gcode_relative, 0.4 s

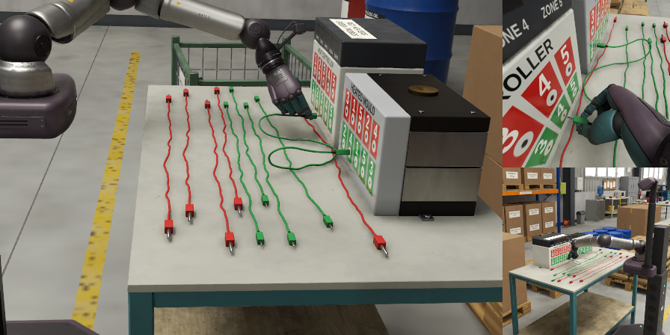R 714 124 58, 57 15 -81, 2 -98 -17, 1, tips 17 35 124, 16 57 126, 7 45 62, -10 43 56, -22 42 51. Base. Camera 357 -1601 574, 12 93 -36, 99 -11 5

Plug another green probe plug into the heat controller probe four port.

G91 G1 X10.6 Y0.7 Z-0.2 A0.0 B0.0 C0.0 S0.0
